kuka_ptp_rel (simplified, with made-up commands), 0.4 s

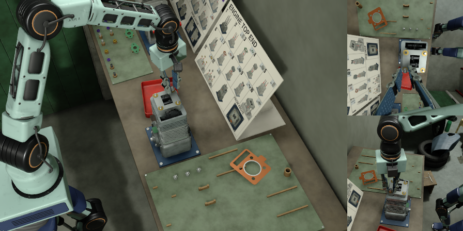R joints -46 30 -34 97 19 59 77, 498 173 255, 0 0 -100, -95 -31 0, 21. Torso joints 400. Base. Camera 258 -830 1469, 14 58 -80, 95 -31 -7

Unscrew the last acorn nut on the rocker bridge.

PTP_REL {A1 -4.93, A2 1.95, A3 -7.14, A4 0.14, A5 4.68, A6 1.10, A7 32.33}
GRIP(0.3)
